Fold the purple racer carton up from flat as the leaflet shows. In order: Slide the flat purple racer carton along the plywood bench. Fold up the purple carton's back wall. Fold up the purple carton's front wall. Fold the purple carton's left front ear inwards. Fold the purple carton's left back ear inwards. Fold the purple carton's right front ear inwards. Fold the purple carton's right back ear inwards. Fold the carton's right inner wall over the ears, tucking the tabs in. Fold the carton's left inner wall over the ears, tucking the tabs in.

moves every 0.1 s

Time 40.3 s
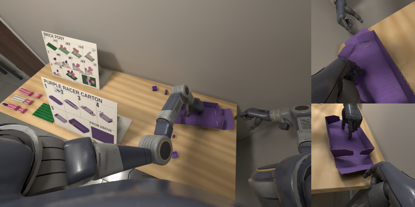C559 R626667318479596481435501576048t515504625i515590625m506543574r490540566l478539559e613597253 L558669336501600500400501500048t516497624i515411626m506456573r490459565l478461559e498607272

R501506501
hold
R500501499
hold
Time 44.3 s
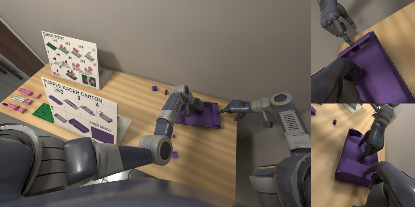C559 R602657325499600500410499544052t515504624i517598625m506543574r490540566l478539559e612600243 L558669336501600500400501500049t516498624i515412626m506456573r490459565l478461559e498607272

Ri499498500
Ri499496500
Ri498495500
Ri499495500
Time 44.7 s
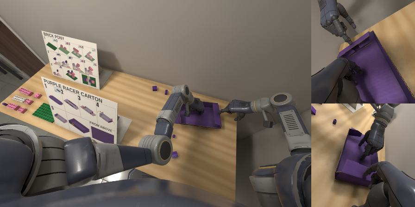C559 R602657325500600500410500544051t515504624i516596625m506543574r490540566l478539559e612600243 L558669336501600500400501500048t516497624i515411626m506456573r490459565l478461559e498607272

R500501500i499495500
Ri499495500
Ri500495500
Ri500496501
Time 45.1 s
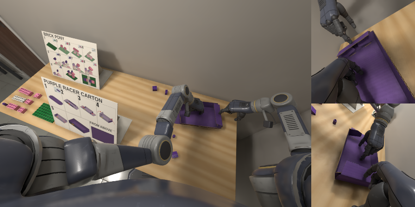C559 R602656325500600500410500544049t515504624i514592625m506543574r490540566l478539559e612600243 L558669336501600500400501500048t516497624i515411626m506456573r490459565l478461559e498607272

hold
Ri501497501
R500502501
R500504501
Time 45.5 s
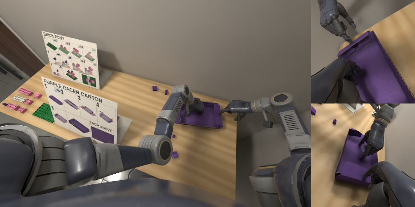C559 R602656325500600500410500544048t515504624i514590625m506543574r490540566l478539559e612600243 L558669336501600500400501500048t516497624i515411626m506456573r490459565l478461559e498607272

R499506501499500498500
R499509501498499497500i501498500
R498510501
R498510501498500497500
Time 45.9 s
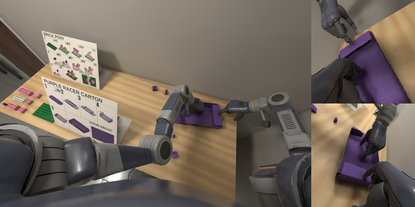C559 R602658326502600499410502544048t515504624i515590625m506543574r490540566l478539559e612601244 L558669336501600500400501500048t516497624i515411626m506456573r490459565l478461559e498607272

R498509501498500497500
R498507501i501497500
R499505500499500498500
hold
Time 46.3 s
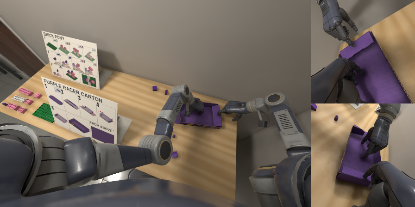C559 R601660326504600498410504543047t515504624i515589625m506543574r490540566l478539559e612601244 L558669336501600500400501500048t516497624i515411626m506456573r490459565l478461559e498607272

hold
R498505501498499497500
R496508502497498494500
R496508502496498492500i500498501
